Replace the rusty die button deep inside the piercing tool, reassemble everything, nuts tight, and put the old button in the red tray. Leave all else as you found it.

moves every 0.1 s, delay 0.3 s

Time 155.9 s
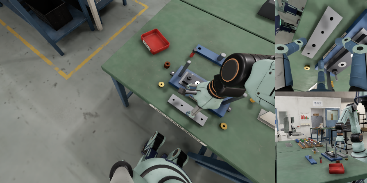C569 R559622280500600499559501580078t500453647i540523646m459524646e551506212

hold
R501508500
R501516500t500506500i495497500m505497500
R501515500t500512500i490494500m510494500
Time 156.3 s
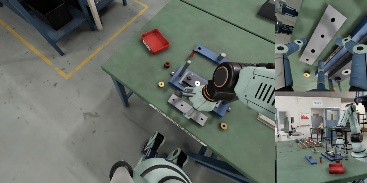C569 R558628280499600499561502579078t500453647i540523646m459524646e552507217

R500509500t500512500i490494500m510494500
R500505500t500500499i490494500m510494500
R501502501499500501500t500507498i494496498m505497498
R501502501496500503500t500519494i482488493m518489493
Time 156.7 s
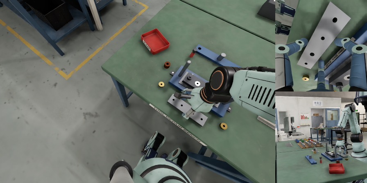C569 R559632280499600498561502579070t500457647i537521646m463522646e552507220

R500503501495500504500t500532489i471482484m528483485
R501503501494500504500t500534487i471480483m528481484
R501503501494500505500t500538485i478478486m522479487
R501503501495500504500t500537486i489478492m512478492
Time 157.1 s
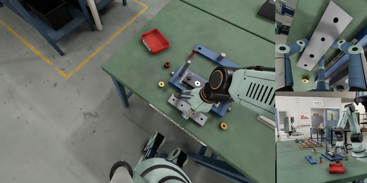C569 R559634280497600496561505579056t500459646i528518645m472518645e553508223

R500502501496500503500t500536487i495477494m506478494
R500501501500500500500t500536486i498477495m502477495
R500500500503500498500t500537486i500476495m501477494
R499496499505500496500i501476495m500476494
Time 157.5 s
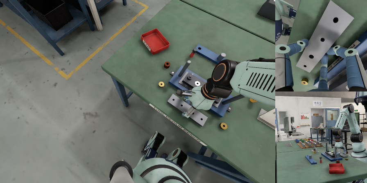C569 R559635280491599488561515578037t500459646i510517639m490517640e555510228

R499491499505500496500
R500487500503500498500t500537485i502475493m499475493
R500486500i503474493m497475493
R500490500i504474494m496474494
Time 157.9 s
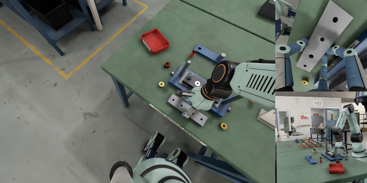C569 R559634280494600492561510579037t500458647i510516641m489516641e553509224

R500492500t500538485i505473494m495474494
hold
hold
R502485502
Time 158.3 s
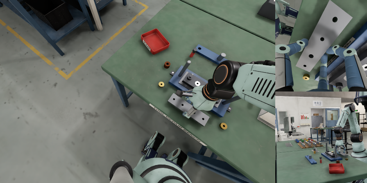C569 R559630280495600494561508579037t500458647i511515642m489515641e553508221

R504472505
R509465511499500501500
R515465519
R521471527
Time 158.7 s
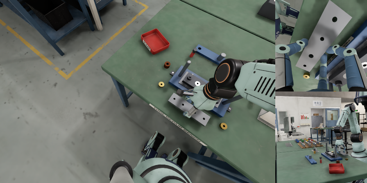C569 R559626281495600494561508579038t500458647i511515642m488515642e552507218

R525478532499500501500
R527486534
R527492533
R522498527
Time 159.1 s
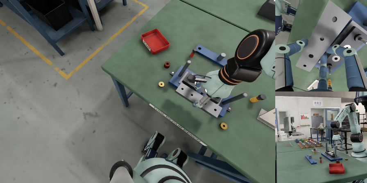C569 R565614289495600493561509579038t500457647i511515642m488515642e552507219

R516502520500501501500
R508502511
Rt500539484i505474494m495474494
hold
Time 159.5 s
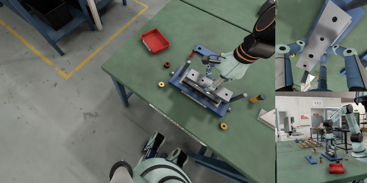C569 R576611302494599492561510579038t500457647i511515642m488515642e557512231

hold
hold
hold
R500499500501499500500
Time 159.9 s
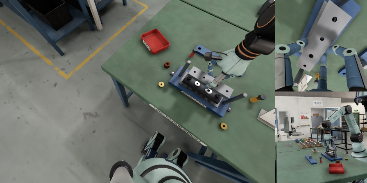C569 R578612305493599493562510578038t500458647i511515642m488515642e558513234

R500501500
R500502499501500500500
R500502499
R500501499
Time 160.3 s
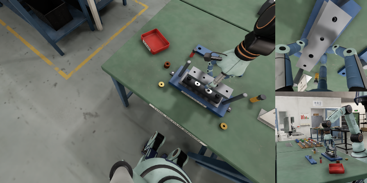C569 R578613305493600494561509579038t500458647i511515642m488515642e558513234

R500500500
R500499500
hold
Ri506474495m494475495
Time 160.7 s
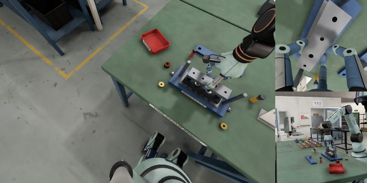C569 R578615305493600494561508579038t500458647i511515642m488515642e558513234

hold
R500499500
R500507500
R500515499
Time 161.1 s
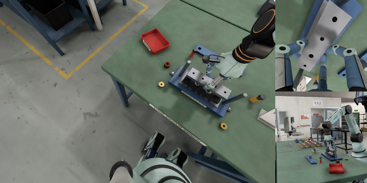C569 R578615305493600494561508579038t500458647i512515642m488515642e558513234

R500513500
R500506500
hold
R500499499
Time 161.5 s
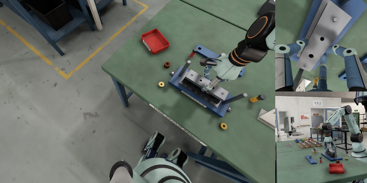C569 R578620305493600494561509579038t500458647i512515643m488515642e559514236

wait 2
R500501499500500499500t500521494i501488498m499489498
R500501499501500498500t500499500i499500500m500499500
R500500499503500497500t500498500i502501500m498501500
R499499499505500497500t500496500i504502500m496502500
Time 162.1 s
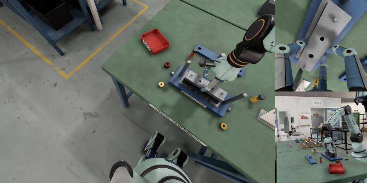C569 R578621305493600495561508579038t500458647i512515642m488515642e559514237

R499498499505500496500t500491500i519507502m482507502
R499497499505500496500t500498500i516505503m485505503
Rt500493500i524507503m477507503
R500499500501500499500t500499500i516504502m484504502
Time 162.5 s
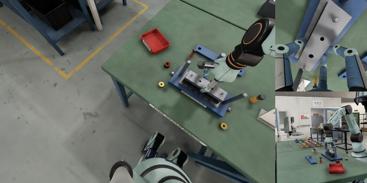C569 R578621305498600500562501579044t500454647i514517643m486517642e558513234

Rt500502500i511502501
R500497500500499500500t500505500i505500501m495501501
R500484498500496500500m498500501
R501469496500494500500t500505500i495496500m504496501
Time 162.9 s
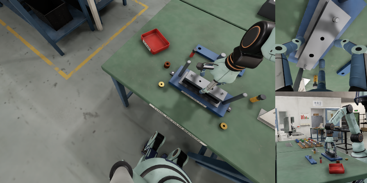C569 R578620305501600504561496579077t500448647i537524646m463523646e557512231

R503458490499492500500t500512500i490494500m510493500
R506455482499491500500t500512500i490494500
R510462471499492500500t500512500i490494500m511494500
R513471461499492500500t500509500m507496500
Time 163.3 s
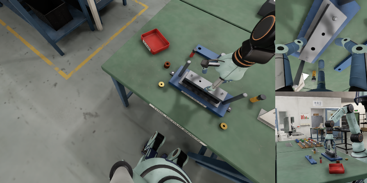C569 R579611304501600504556497583073t500454647i538522647m462522647e556510228

R515485455498492500500t500508498i490494497m510494497
R516496452498492500500t500505500i496498500m504498500
R516508452498492500500t500509497i489494496m511494496
R516517454498492500500t500519492i479488489m521487489
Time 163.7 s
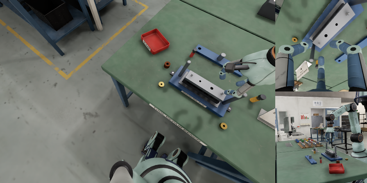C569 R583596290500600503545497589047t500468647i527516647m473516647e551506214

R514529459498492500500t500504499i495497499m505497499
R511539468498492500500t500494503i507504504m493504504
R508546477498491499500
R506548486499491499500
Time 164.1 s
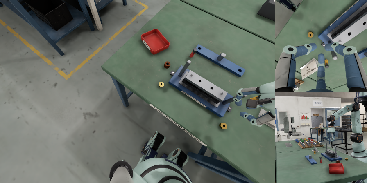C569 R590600270499600502534499594013t500483642i512507640m488507640e544504203

R503543492499492500500
R501535496499493500500
R500520499
R500506500500498499500
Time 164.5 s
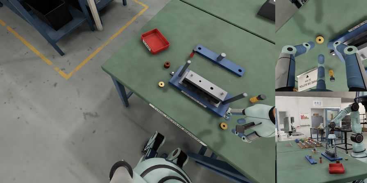C569 R593620260499600500521500598036t500473647i522513647m478513647e546505208

hold
R500499500500500500500
R500499500
R500501500
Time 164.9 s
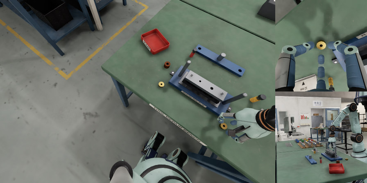C569 R594627260500600499515501599037t500473647i523513647m477513647e551506213

R500509500
R500515501
R500514501
R500509500
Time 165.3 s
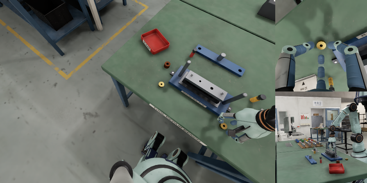C569 R594628260500600499515501599037t500473647i523513647m477513647e551506213

R500505500
hold
R500500500
Rt500505500i496497500m504497500
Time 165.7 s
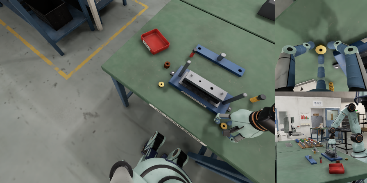C569 R593633260499600499515501599037t500473647i523513647m477513647e554507216

hold
Rt500505500i495497500m505497500
Rt500505500i495497500m505498500
Rt500504499i495497498m505497498
Rt500510496i488494494m512494494
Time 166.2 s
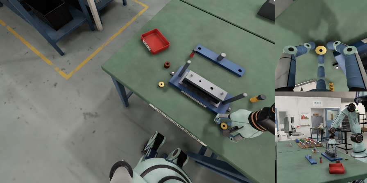C569 R593633260499600499515501599032t500476647i521512647m479512647e554507216

Rt500514493i482490490m517490490
Rt500515493i482490490m518490490
hold
R500498500t500513494m518490490
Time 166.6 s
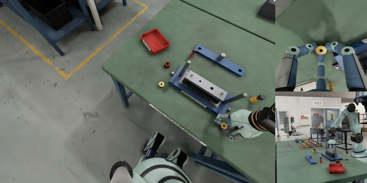C569 R593633260499600499515501599023t500480646i517509646m483510646e554507216

R500495500
R500492500
R500491500
R500493500
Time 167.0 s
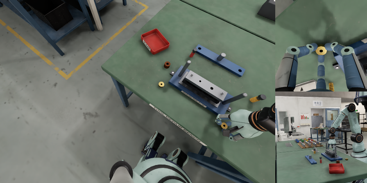C569 R593633260499600499515501599021t500481646i516509646m484509646e553507216

hold
hold
hold
R500485501
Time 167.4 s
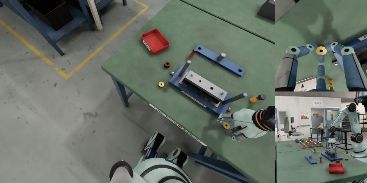C569 R593630260500600499515501599021t500481646i516509646m484509646e552506214

R500468502
R499457504
R499453509
R498453516
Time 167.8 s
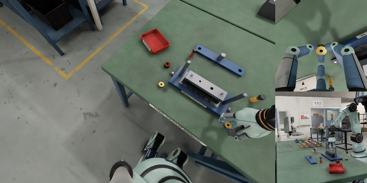C569 R593625260500600499515501599021t500481646i516509646m484509646e550506212

R497456523
R497464532
R496473539
R496485546
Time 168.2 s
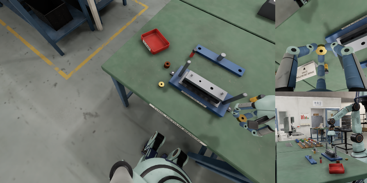C569 R593605266500600499515501599021t500481646i516509646m484509646e544504205

R495498546
R496519536
R498536521
R499540510
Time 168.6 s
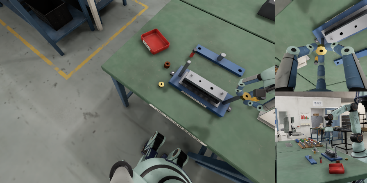C569 R591595283500600499515501599021t500481646i516509646m484509646e549505210

R500533502
R500519499
R500506499
hold
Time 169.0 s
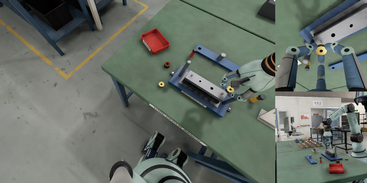C569 R590609292500600498515502599021t500481646i516509646m484509646e555508221

hold
R500501500
R500502500i482492490m517489490
R500503500
R500504500
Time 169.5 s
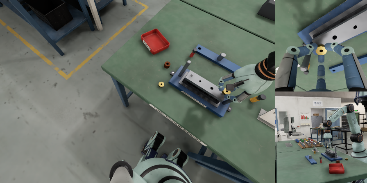C569 R590612291500600499515501599021t500481646i516509646m484509646e556509223

R500504500
R500503500
hold
Ri484490491m519491490
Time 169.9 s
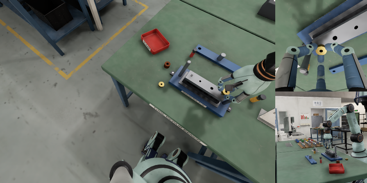C569 R590614291500600499515501599021t500481646i515510646m483509646e556509223

hold
hold
R500503500
R500506500t500510495i487493493m514493493
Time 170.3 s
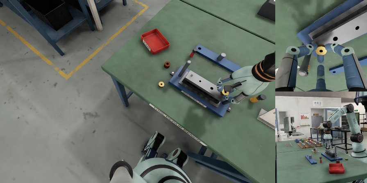C569 R590615291500600499515501599021t500481646i515510646m483508646e556509224

Rt500503499i495497498m505497498
Rt500499500i501501500m499500500
Rt500497500i503502500m497502500
Rt500497500m497502500
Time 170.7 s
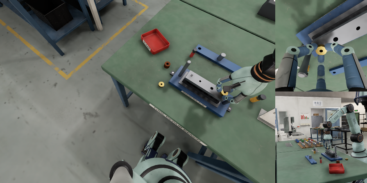C569 R590616291500600499515501599021t500481646i516509646m484509646e557509224

hold
Ri502501500m498501500
Rt500499500
R502500501t500498500i502501500m499501500
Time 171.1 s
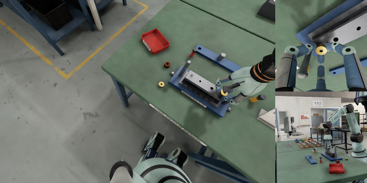C569 R590616291500600499515501599027t500478646i518511646m481510646e557509224

R513500505i502501501m499501501
R520500511
R500500516
R473500514
R465500493
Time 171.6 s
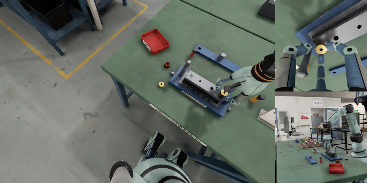C569 R592616292500600499515501599032t500476646i521512646m479512646e558510226

R475501475t500513498
R506501469t500506499
R530501476t500501500m504493498
R532501502m503484498
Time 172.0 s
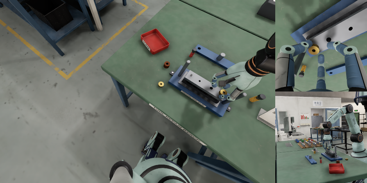C569 R586616295500600499515501599036t500471647i522513647m479512647e557510226

R520500529m502493498
R496501535t500499500i491502498m500498499
R474501523i488501497m499500500
R465500495i496501499
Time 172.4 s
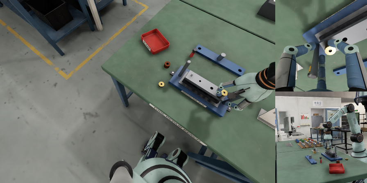C569 R594616290499600499515501599040t500476646i534507648m479513647e559510226

R475501474t500513497
R506500469i500502501
R530501477t500501500m504493499
R532501503m504485498
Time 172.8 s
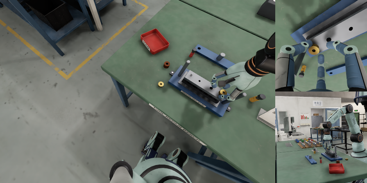C569 R586616295500600499515501599036t500471647i522511646m479512646e557510226

R521500529m502493499
R496501535i491502498m500497499
R473501523i488500497m499500500
R465499495i495501499
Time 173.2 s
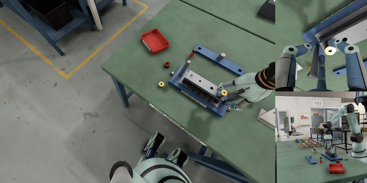C569 R593616288499600499515501599039t500476646i532508648m479515647e557509224

R476501474t500513497i498502500
R506501469i500502501
R530501476t500501499m504494499
R533501502t500499500m503484498
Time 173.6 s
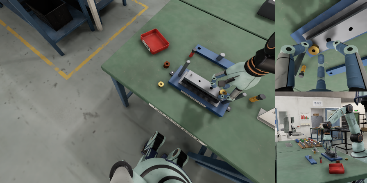C569 R586616295500600499515501599036t500471648i522511646m479512646e557510226

R521499529m502493499
R496500535i491502499m500497500
R473501523i487500497
R466500495i495501499
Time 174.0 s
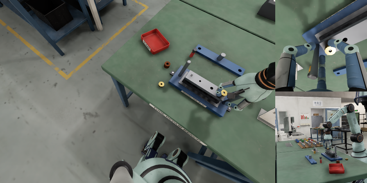C569 R593616288499600499515501599039t500476646i531508648m479515647e557509224

R476501474t500513497i498502499
R506501468t500506499i500502500
R529501476t500501500m504494498
R531500503m503484498
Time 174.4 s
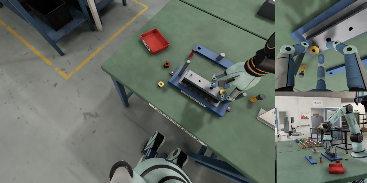C569 R585616293500600499515501599036t500473647i521511646m477515647e556508222

R521499529
R497501535i492502499m500497500
R474501522i488501498m499500500
R466500495i496501499
